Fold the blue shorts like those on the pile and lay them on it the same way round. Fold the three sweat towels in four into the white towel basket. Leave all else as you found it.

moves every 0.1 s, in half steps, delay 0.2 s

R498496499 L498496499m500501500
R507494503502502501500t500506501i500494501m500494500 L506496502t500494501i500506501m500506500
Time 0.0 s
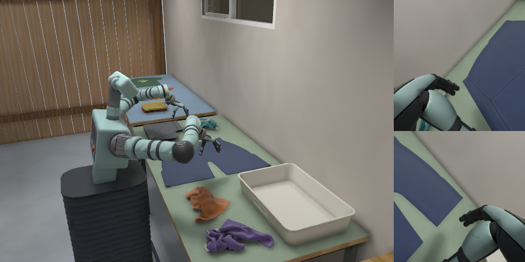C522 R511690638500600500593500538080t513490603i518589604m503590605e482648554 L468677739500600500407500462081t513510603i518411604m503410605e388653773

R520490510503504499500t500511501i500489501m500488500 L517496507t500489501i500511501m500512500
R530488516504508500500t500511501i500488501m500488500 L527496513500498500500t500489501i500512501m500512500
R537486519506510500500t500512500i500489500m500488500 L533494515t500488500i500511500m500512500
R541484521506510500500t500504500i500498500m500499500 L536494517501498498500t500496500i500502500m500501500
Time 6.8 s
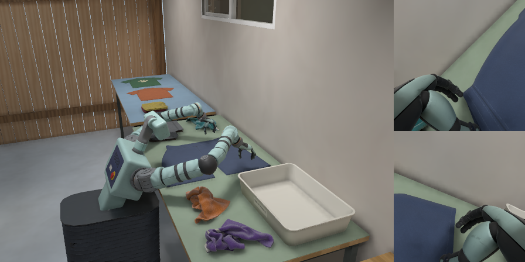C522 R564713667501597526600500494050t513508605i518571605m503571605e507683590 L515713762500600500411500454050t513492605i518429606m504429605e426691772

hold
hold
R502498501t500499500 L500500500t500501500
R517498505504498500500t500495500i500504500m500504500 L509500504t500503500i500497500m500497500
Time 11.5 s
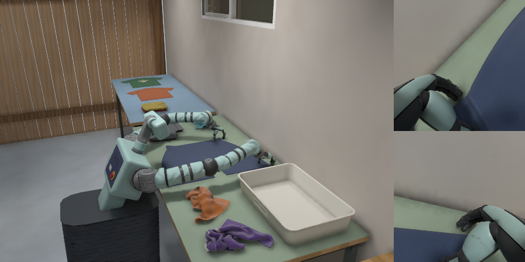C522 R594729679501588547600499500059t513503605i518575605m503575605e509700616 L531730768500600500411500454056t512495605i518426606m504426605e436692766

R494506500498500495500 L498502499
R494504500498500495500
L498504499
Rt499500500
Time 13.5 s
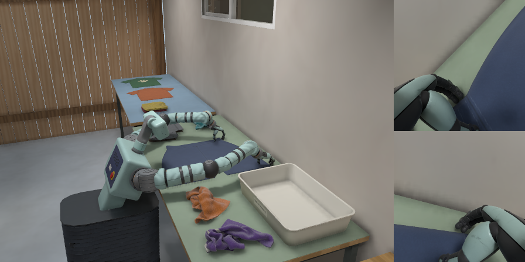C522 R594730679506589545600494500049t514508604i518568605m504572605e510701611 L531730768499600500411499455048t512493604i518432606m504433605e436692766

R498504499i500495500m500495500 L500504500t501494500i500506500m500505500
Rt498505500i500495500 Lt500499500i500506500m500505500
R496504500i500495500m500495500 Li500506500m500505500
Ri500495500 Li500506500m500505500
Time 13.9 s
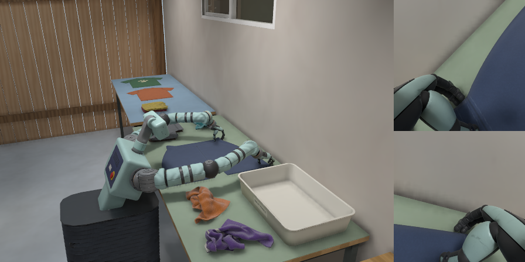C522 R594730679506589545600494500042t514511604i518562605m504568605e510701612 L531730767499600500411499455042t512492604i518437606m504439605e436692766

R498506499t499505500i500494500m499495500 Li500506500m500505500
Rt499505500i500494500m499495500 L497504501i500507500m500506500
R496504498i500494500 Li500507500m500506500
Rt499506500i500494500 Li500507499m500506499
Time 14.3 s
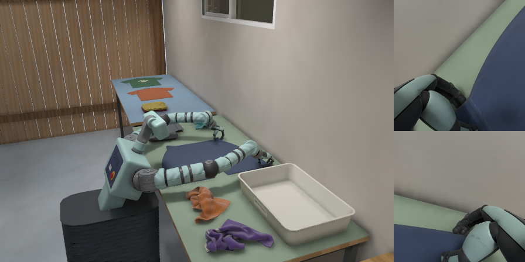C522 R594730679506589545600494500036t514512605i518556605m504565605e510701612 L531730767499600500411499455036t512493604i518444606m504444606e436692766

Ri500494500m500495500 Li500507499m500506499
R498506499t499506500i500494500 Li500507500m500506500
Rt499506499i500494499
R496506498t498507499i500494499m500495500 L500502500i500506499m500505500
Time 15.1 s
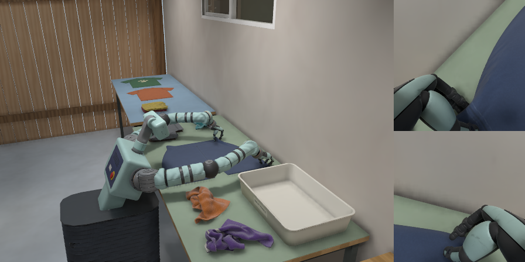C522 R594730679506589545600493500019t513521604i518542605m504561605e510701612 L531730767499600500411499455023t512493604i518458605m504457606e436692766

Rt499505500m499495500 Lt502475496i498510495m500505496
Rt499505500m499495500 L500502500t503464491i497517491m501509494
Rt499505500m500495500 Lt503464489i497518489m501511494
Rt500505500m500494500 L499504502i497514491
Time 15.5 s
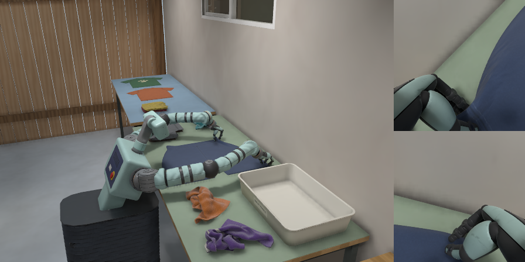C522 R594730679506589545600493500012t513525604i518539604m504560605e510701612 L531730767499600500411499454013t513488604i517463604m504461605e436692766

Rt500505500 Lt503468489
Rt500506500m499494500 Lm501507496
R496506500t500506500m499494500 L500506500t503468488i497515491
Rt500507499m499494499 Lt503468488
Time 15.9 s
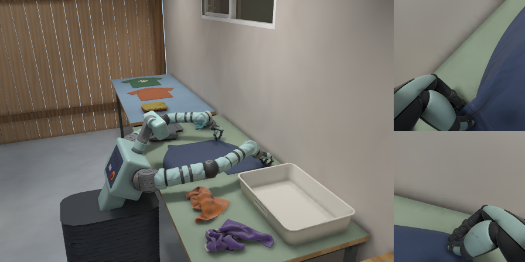C522 R594730679506589545600493500007t513529605i518539604m504559606e510701612 L531730767500600500411500455003t513481604i517466602m504465603e436692766

Rt500508499i500501500m500493499
Rt500508499m500493499
Rt500508499i499501500 L499504502t503467487
Rm499494500
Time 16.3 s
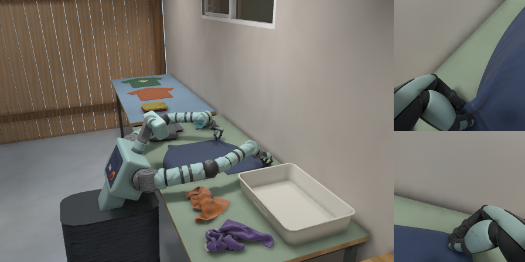C522 R594729679506589545600493500003t512533605i518541605m504556606e510701612 L531730767500600500411500455003t513480604i517465603m504465604e436692766

Ri499500500
Rm500494500
Ri500499500m500493499
R496508498m500492499
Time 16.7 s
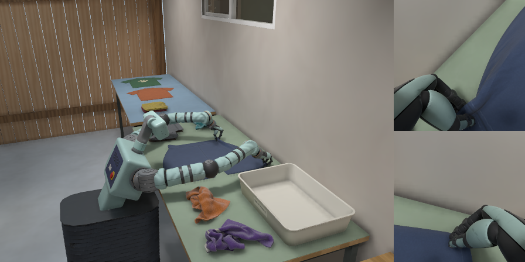C522 R594729679506589545600493500000t512536606i517544606m503553606e510701612 L531730767500600500411500455003t513480604i517465603m504465604e436692766

Rm500492499
Rm500491499 L500506500
Rm500491498
R496508500m500490498
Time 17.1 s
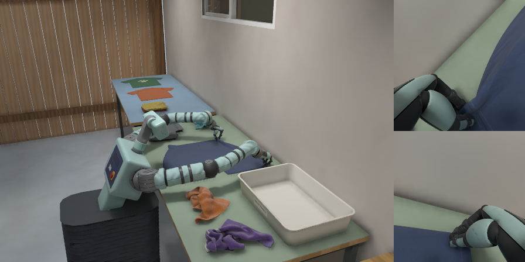C522 R594729679506589545600493500000t512536606i518544606m504551607e510701612 L531730767500600500411500455003t513480604i517465603m504465604e436692766

Rm500490498
R496508498t502516495i499490496m500492496 L501504503
Rt503527488i498483492m500489493
Rt505536481i497477488m500486492
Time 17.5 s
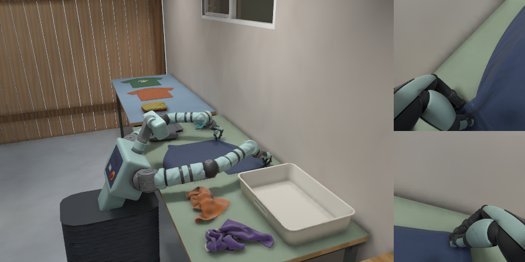C522 R594729679506589545600493500000t512536606i518543606m504548608e510700612 L531730767500600500411500455003t513480604i517465603m504465604e436692766

hold
Ri497481489 L500504500
hold
Ri497483490
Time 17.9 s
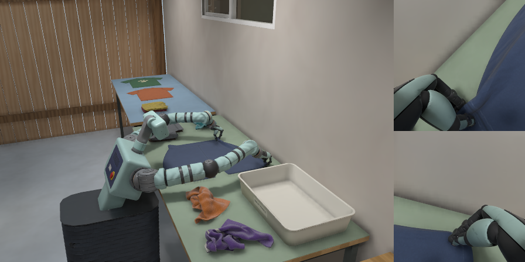C522 R594729679506589545600493500000t510540604i518538604m500548606e510700612 L531730768500600500411500455002t514480604i517465603m504465604e436692766

hold
hold
hold
hold
hold
hold
hold
L500506500
hold
L500504500
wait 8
R493500495499498502500 L498498499
R488490493498496504500 L494492498
R484480491498496504500 L489484495
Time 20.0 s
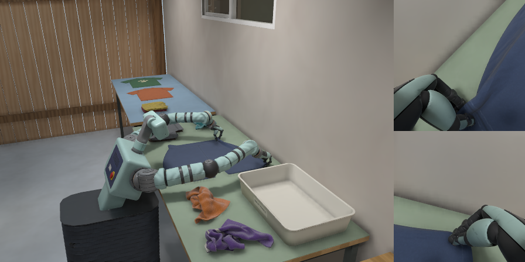C522 R593729679506589545600493500000t510541604i518538604m500548606e510700612 L531730767500600500411500455002t514480604i517465603m504465604e436692766

R478468491497496501500t506527486i498485492m504488494 L484476496
R472462489496496498500t505520491i498490495m504490495 L481472494501500498500
R470464488494494498500t504514495i499493497m504492497 L481474494502502496500
R470468488494494500500m503492496 L481478492
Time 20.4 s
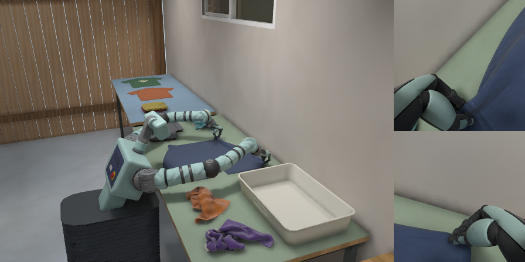C522 R590724678503590544600495504000t511541604i518539604m500548607e510698608 L529727767500600500411500454002t514479604i518464603m504465604e434690767

R470470488494494500500 L479480494501500498500
R470470488494494498500t502515494m501491496 L477480493501500498500
R468468487494494498500 L477478493501502498500
R468472487496494500500 L478480491502502496500
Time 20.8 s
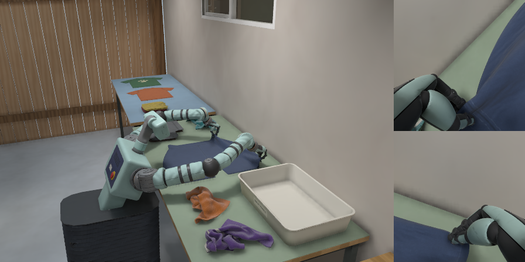C522 R584717675503592540599493508000t512541604i520540605m503548607e510693601 L525722766502600501411503455002t514479604i518464603m504465604e430688769

R471478491496494500500t502516493i496490495m501490495 L480484492
R475482492496496498500t502515494i497491496m501491496 L481488494
R478486491496498498500i497491496 L484490496500500500500
R486490492497498501500 L491494496
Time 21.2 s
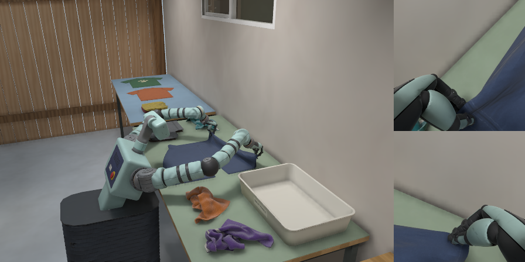C522 R578712673503593536599492513000t512541604i519540605m502548607e509689596 L521718764505600502410505456002t514479604i518464603m504465604e426686771

hold
R498498499 L498498499
hold
hold
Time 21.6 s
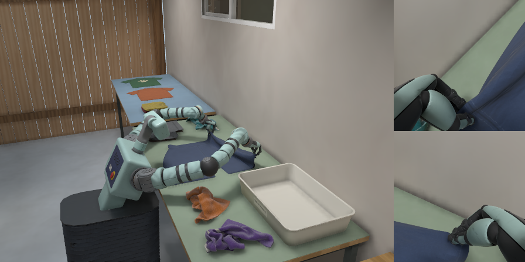C522 R576710672502594535599493514000t512541604i519540605m502548607e508687593 L519718763505600502410505456002t514479604i518464603m504465604e424686772

hold
R500496500
R502496501
hold
hold
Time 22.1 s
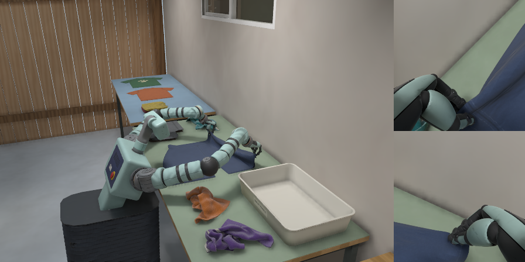C522 R577710672502594535599493514000t512541604i519540605m502548607e508687594 L519717763505600502410505456002t514479604i518464603m504465604e424686772

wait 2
R487484495498498495500 L491488496502502496500
R474470489497496492500 L483480493504502495500
R464458488496496490500 L478474491504502495500
R458454485496494490500 L474472489502502494500
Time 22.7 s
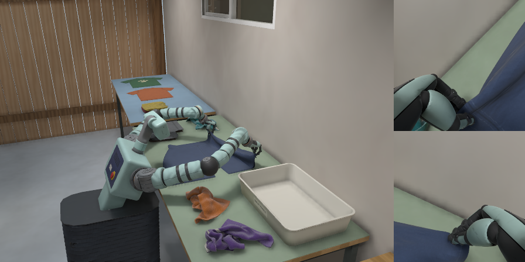C522 R576709672503594535599491515000t512541604i519540605m502548607e508687593 L519717763506600503410506457002t514479604i518464603m504465604e423686772

R455454484494492487500 L471472491503500493500
R453452483493492486500t503518492i497489495m501490495 L470470490503500493500
R447450481493492486500t503521491i497487494m502489495 L468468487503502493500
R442450479493492486500t504524489i497485493m502488494 L464468488504502491500
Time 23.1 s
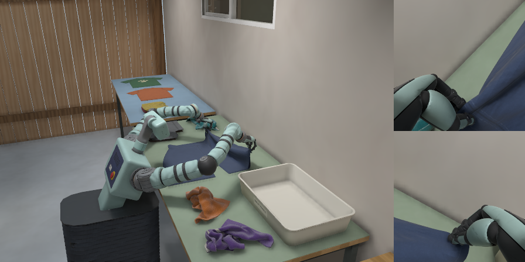C522 R568700669510594532597483519000t512541604i519540605m502548607e506682586 L514712762510599506410512458002t514479604i518463604m504465604e418684774

R440450478493492484500t505526486i498483491m502487493 L462470487504502491500
R438452477493492484500t506529484i498481489m501486492 L462472487504502491500
R436456476493492484500t506530483i497480489m501485492 L460474486504502491500
R434460476494492483500i497482490 L458476485504504491500
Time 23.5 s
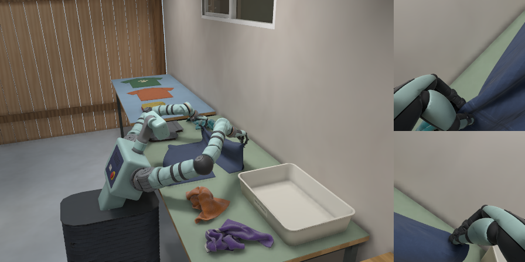C522 R556689664520594528592472526000t511541604i518540605m503548607e501676578 L507705759518598508411519459002t514478604i518463604m504465604e411683775

R434462476496494483500 L460476486505504489500
R434464476496494483500 L460478486505502487500
R434466477496494483500 L460482486505502487500
R437470479495494485500 L460484486505502487500
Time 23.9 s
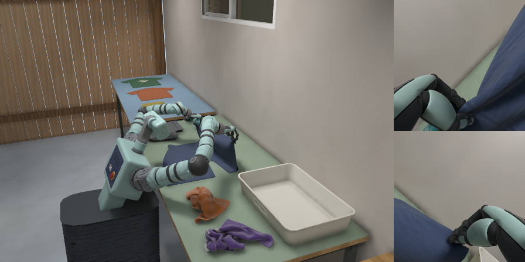C522 R542681659532591526586461532000t510544603i518538604m500548607e496673569 L499700756526596511412528462002t514478604i518463604m504464604e402682777

R442474479496494488500 L464484488505502489500
R445478480496494488500 L468486489504502491500
R453482483498496488500 L470490490504502491500
R461486484499496491500 L473492491505502493500
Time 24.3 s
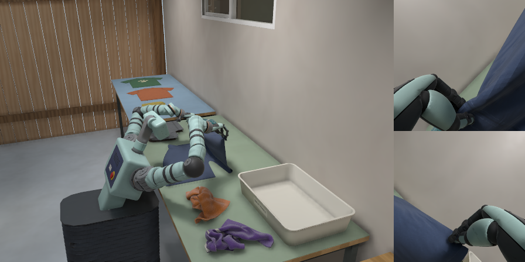C522 R529675654542587525579452537000t510544603i518538604m500548607e491671563 L491697753536592515415539465002t514478604i518463604m504464604e393683778

R476490490498498495500 L485494494
Rt506524487i497484492m504487494 L495496496500500500500
Rt505517492i498489495m504490495
Rt504511495i498493496m504491496
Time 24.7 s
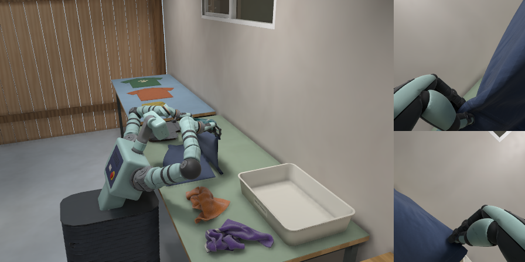C522 R521672651547584525575446540000t510545603i518538604m500548607e488671559 L486695751541590517417544467002t514478604i518463604m504464604e388683778

Ri498492496
hold
hold
hold
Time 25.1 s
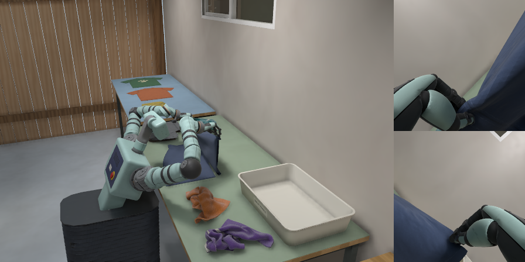C522 R521672651547585525575447540000t510544603i516541605m501548607e488671559 L486696751540590517416544467002t514478604i518463604m504464604e388683778

hold
hold
L498496499
hold
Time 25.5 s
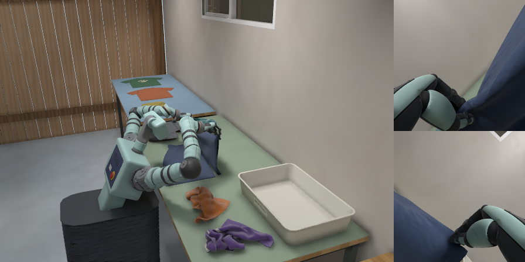C522 R521672651547585525575447540000t510544603i516541605m501548607e488671559 L486696751540590517416544467002t514478604i518463604m504464604e388683778

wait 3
L498496499
R500496500 L500496500 B499500500
R502496501 L502496501 B498500500
R503496499 L502496501 B497500500
R504496500 L504496502 B497500500
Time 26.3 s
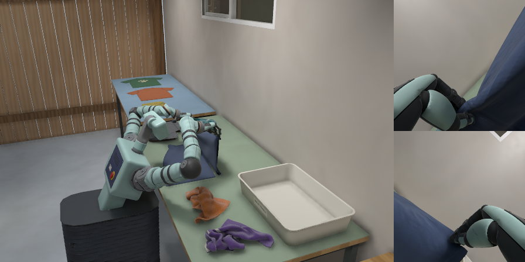C522 R521672651547585525575447540000t510544603i516541605m501548607e488671559 L486696751540590517416544467002t514478604i518463604m504464604e388683778

R506496500 L506496502 B496500500
R507496503 L509496504 B494500500
R509496504 L509496504 B493500500
R510496502 L509494504 B493500500
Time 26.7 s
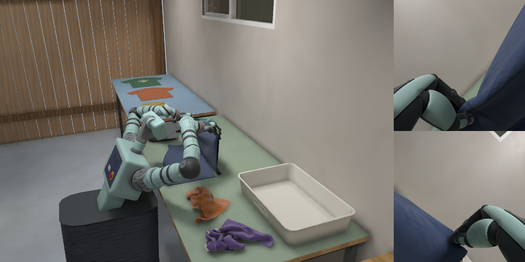C522 R521672651547585525575447540000t510544603i516541605m501548607e487671559 L486696752540590517416544467002t514478604i518463604m504464604e388683777

R514496503 L513496505 B492500500
R515498506 L515498506 B491500500
R515496506 L515496506 B491500500
R516496504 L517496507 B490500500
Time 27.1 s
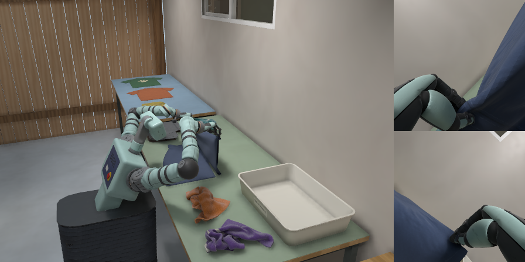C522 R521672651547585525575447540000t510544603i516541605m501548607e485671559 L486696752540590517416544467002t514478604i518463604m504464604e387683776

R519498506 L519496506e516494498 B489500500
R519496508 L519496506 B488500500
R520494508 L520494508501500498500 B487500500
R522496509 L522496509 B487500500
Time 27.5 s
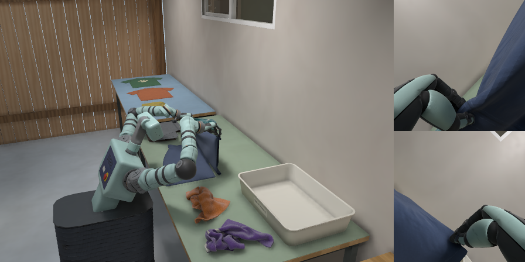C522 R521672651547585525575447540000t510544603i516541605m501548607e483671559 L486696752540590517416543467002t514478604i518463604m504464604e386683774

R523496507 L522496509 B486500500
R525496508 L524496510 B486500500
R525496508 L524496510 B485500500
R527496509 L525496508 B485500500
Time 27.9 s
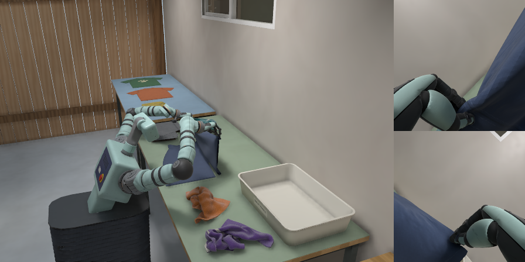C522 R521672651547585525575447540000t510544603i516541605m501548607e479672560 L486696752541590517417544467002t514478604i518463604m504464604e384683772

R527496509 L527496509 B485500500
R526496511 L528496511 B484500500
R528498511 L528498511 B484500500
R527496509 L526494511 B484500500
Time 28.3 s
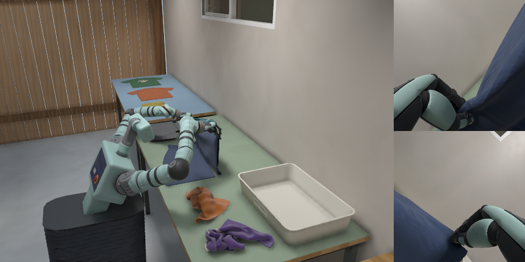C522 R521672651547585525575447540000t510544603i516541605m501548607e475672560 L486695752541590517417544467002t514478604i518463604m504464604e383683769

R529496509 L528494511 B483500500
R529496509e510500519 L529496509 B483500500
R526496511e509500521 L528496511 B483500500
R528496511t504513495i501489496 L528496511 B483500500
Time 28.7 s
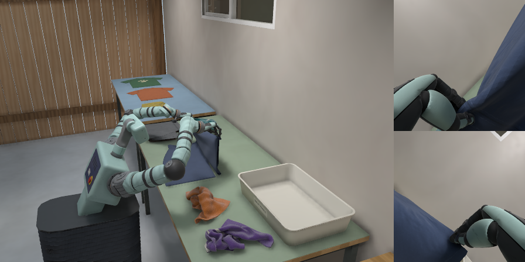C522 R522672651547585525575447540000t510544603i516541605m501548607e470673561 L486696752541590516416544467002t514478604i518463604m504464604e381683765

R530498510t504512496i501490496 L530498512 B483500500
R529496509 L530494512 B484500500
R529496509 L529496509 B484500500
R528496511 L526496511 B483500500
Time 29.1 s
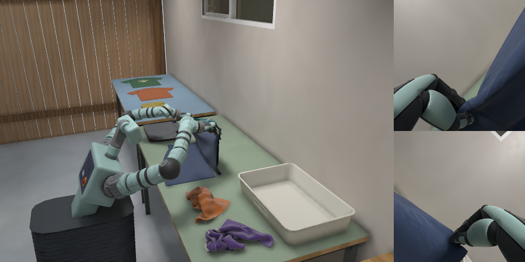C522 R521672651547585525575447540000t510544603i516541605m501548607e464673562 L486696752541590517416544467002t514478604i518463604m504464604e380684761

R526496511 L526496511 B483500500
R524494510 L526494511 B484500500
R527496509 L527496509 B485500500
R529498509 L527498509 B485500500
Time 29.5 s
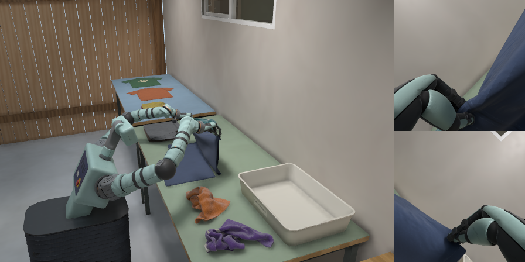C522 R521672651547585525575447540000t512544603i521539605m502549608e459673564 L486696752541590517416544467002t514478604i518463604m504464604e378684756

R527498509 L526496511 B485500500
R522496509 L522494509 B486500500
R520494508 L520494508e528500485 B486500500
R521496506 L522496509e526500485 B487500500
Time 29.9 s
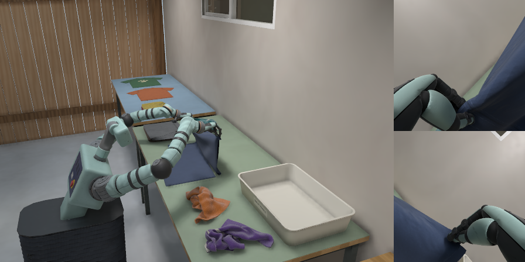C522 R522672651547585525575447540000t512544603i521539605m502549608e455674567 L486696752540590517416544467002t514478604i518463604m504464604e378685752

R521496506 L521496506 B487500500
R521498506 L521498506 B488500500
R519496508 L519498508 B489500500
R517496507 L515496506 B490500500
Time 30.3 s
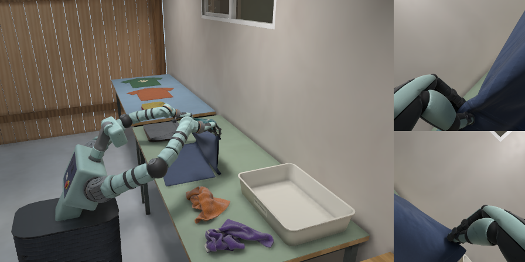C522 R521672651547585525575447540000t512544603i521539605m502549608e450674569 L486695752541590517417544467002t514478604i518463604m504464604e377685747

R515496506 L515496506 B490500500
R514496503 L514494503 B491500500
R512496503 L512496503 B492500500
R509496504 L509496504 B492500500
